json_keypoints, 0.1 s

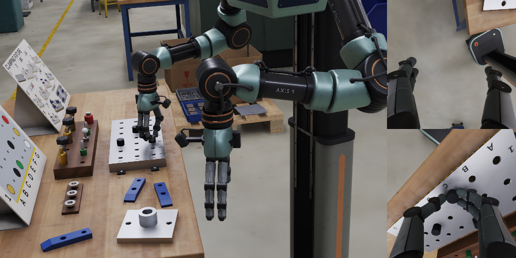R 300 -323 24, 0 0 -100, 80 59 0, 19, tips 0 -18 145, 12 17 146, -12 18 147. L 371 371 161, 0 0 -100, -54 -84 0, 126, tips 0 75 145, 12 -74 147, -12 -74 147. Base. Camera 761 1272 692, -33 -87 -37, -92 38 -6
{"right": {"points": [300.2, -322.4, 144.1, 284.2, -334.2, 24.2, 315.3, -311.2, 24.0], "thumb": [0.0, -18.3, 144.9], "index": [11.5, 17.2, 146.2], "middle": [-11.5, 17.7, 146.7]}, "left": {"points": [370.8, 370.9, 281.4, 331.1, 310.1, 161.1, 410.7, 432.6, 161.6], "thumb": [0.0, 75.1, 145.5], "index": [11.5, -74.1, 146.5], "middle": [-11.5, -74.1, 146.5]}, "base": [0.0, 0.0, 0.000]}

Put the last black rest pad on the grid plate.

{"right": {"points": [314.1, -322.4, 166.9, 296.7, -337.9, 47.0, 330.5, -307.7, 46.8], "thumb": [0.0, -21.8, 144.9], "index": [11.5, 19.9, 146.1], "middle": [-11.5, 21.2, 146.7]}, "left": {"points": [370.8, 370.7, 281.6, 331.1, 310.0, 161.3, 410.7, 432.5, 161.9]}}
